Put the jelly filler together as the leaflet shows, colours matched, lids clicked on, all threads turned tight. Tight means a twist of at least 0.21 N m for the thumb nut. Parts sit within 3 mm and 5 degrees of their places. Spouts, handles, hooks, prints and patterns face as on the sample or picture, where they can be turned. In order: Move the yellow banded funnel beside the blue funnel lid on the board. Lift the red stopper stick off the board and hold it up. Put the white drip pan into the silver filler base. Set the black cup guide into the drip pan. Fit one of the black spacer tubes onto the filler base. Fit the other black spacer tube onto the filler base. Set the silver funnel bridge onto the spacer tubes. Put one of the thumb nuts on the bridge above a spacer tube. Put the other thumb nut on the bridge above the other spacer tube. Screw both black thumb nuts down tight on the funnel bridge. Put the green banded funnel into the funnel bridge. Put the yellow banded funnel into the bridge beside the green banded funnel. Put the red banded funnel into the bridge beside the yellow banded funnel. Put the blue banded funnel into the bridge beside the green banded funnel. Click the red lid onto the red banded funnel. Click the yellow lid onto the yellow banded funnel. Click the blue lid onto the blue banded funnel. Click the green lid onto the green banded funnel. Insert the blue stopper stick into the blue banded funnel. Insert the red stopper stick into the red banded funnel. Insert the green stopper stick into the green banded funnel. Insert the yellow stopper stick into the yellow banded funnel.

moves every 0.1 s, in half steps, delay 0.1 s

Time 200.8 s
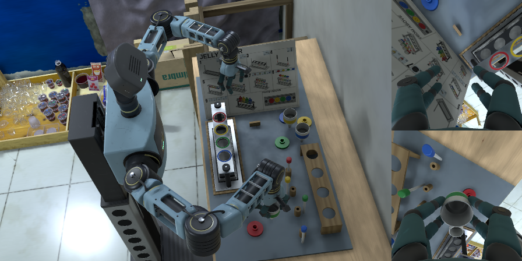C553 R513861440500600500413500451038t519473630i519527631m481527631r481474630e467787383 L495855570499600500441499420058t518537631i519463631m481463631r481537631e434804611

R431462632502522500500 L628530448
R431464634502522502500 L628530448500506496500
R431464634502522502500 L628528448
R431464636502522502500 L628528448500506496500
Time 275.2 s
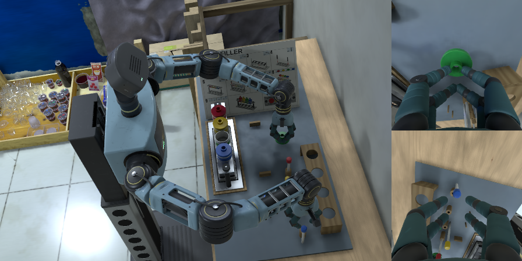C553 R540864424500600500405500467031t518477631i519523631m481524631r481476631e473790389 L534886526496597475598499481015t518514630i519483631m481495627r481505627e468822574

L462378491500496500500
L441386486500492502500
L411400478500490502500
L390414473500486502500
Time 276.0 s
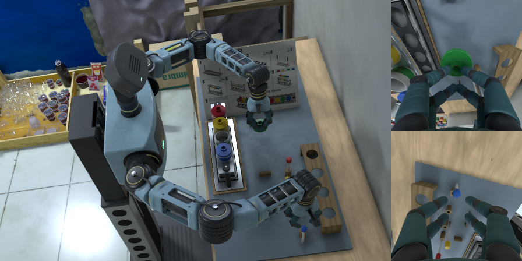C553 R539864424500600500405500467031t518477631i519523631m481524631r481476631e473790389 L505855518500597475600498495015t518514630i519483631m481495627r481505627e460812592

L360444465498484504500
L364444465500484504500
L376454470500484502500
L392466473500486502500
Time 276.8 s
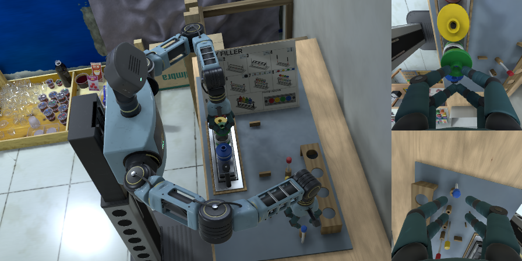C553 R540864424500600500405500467031t518477631i519523631m481524631r481476631e473790389 L477849510503597475600499507015t518514630i519483631m481495627r481505627e456810596

L494514500i500532482
hold
hold
hold
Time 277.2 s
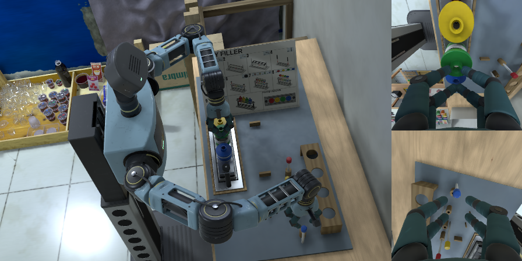C553 R540864424500600500405500467031t518477631i519523631m481524631r481476631e473790389 L477850510502597475600499507015t518514630i519484631m481495627r481505627e455811597

hold
L498512500502500504500
L498522498504500506500
L498530496503500508500
L498532496
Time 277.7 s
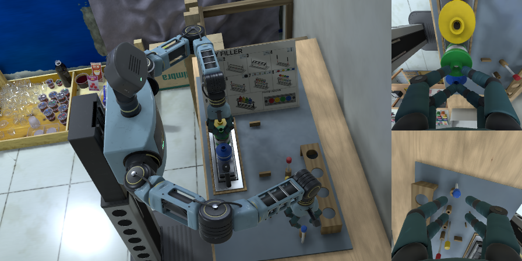C553 R540864424500600500405500467031t518477631i519523631m481524631r481476631e473790389 L477853510500597476600502507015t518514630i519484631m481495627r481505627e456812596

L498526498502498504500
L498520500
hold
hold
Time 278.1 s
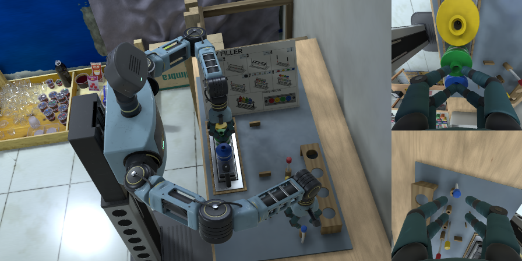C553 R540864424500600500405500467031t518477631i519523631m481524631r481476631e473790389 L477857509498597477600504508015t518514630i519484631m481495627r481505627e456813595

hold
hold
L498504502
L498510502
L498514502
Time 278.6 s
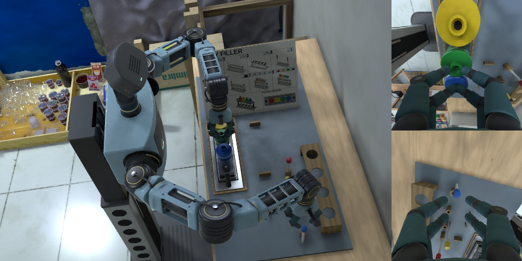C553 R540864424500600500405500467031t518477631i519523631m481524631r481476631e473790389 L477857510498597477600504508015t518514630i519483631m481495627r481505627e456814595

L498518500
L498522500
L498524500
L498518502
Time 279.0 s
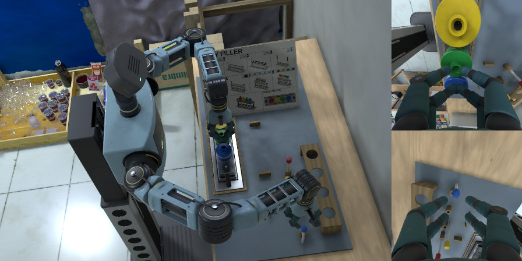C553 R539864424500600500405500467031t518477631i519523631m481524631r481476631e474790389 L477858509499597477600503508015t518514630i519483631m481495627r481505627e456814595

L498512502
L498506502
L496500502
hold
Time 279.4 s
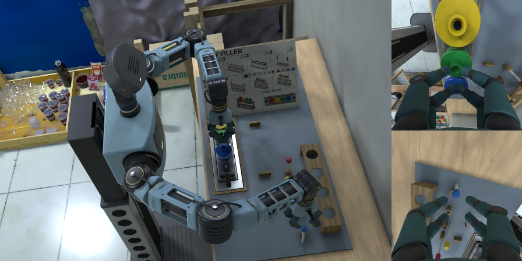C553 R539864424500600500405500467031t518477631i519523631m481524631r481476631e474791389 L477858509498597478600503508015t518514630i519483631m481495627r481505627e456814595

hold
hold
L498500502500500500500
hold
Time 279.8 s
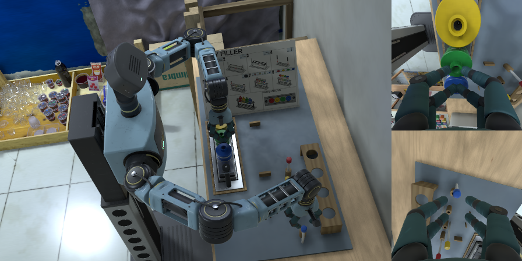C553 R540864424500600500405500467031t518477631i519523631m481524631r481476631e473790389 L477858509498597477600504508015t518514630i519483631m481495627r481505627e456814595

hold
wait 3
Lm500518489r500482489
Lt501480491i500532483
Lt501481491i500530484m500516489r500483489
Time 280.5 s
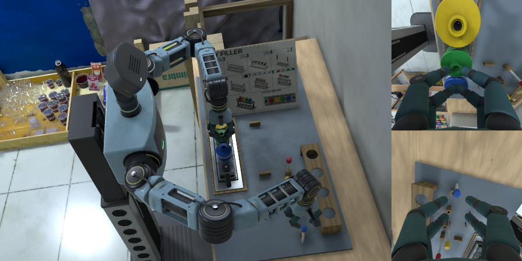C553 R540864424500600500405500467031t518477631i519523631m481524631r481476631e473790389 L477858510498597477600504508015t518514630i519483631m481495627r481505627e456814595

R498506502 Lt500491496i500515494m500507495r500493495
R496514504 Lt499500500i500499500m500497500r500503500
R496530506 Lt500503500i500498500m500495500r500506500
R496544506 Lt500504500i500496500m500493501r500507501
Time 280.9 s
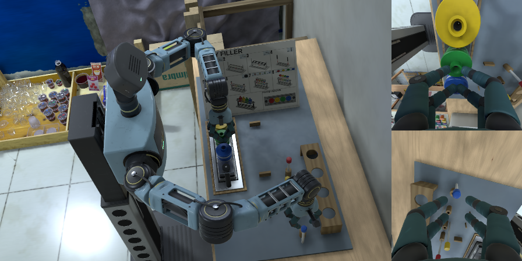C553 R539867424500600500405500467031t518477631i519523631m481524631r481476631e474791389 L477858510498597477600504508020t518516630i519481631m481491627r481509627e456814595

R496548506 Lt500507500i500495499m500489502r500511502
R498544504 Lt501508501i500495500m500489503r500511503
R498532502 L498496500t501508501i500498500m500490503r500510503
R498522502 L498494500t501507502
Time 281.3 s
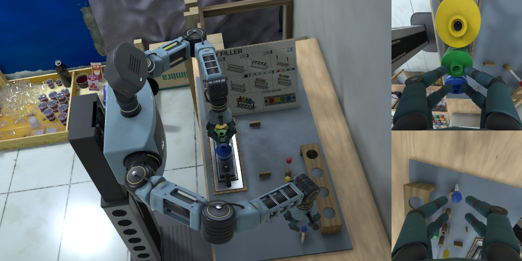C553 R539874425499600500405500467031t518477631i519523631m481524631r481476631e475794391 L477857510498597477600504508031t519523630i519477631m481480630r481520630e456814595

R498512502 L498494500498500500500m500496502
Lt500499500i500503499m500500501r500499500
R496502500 Lt500493498i500508498m500506498r500493498
R496500500t500501500i500498500m500498500r500501500 Lt500499499i500499500m500499500r500502500
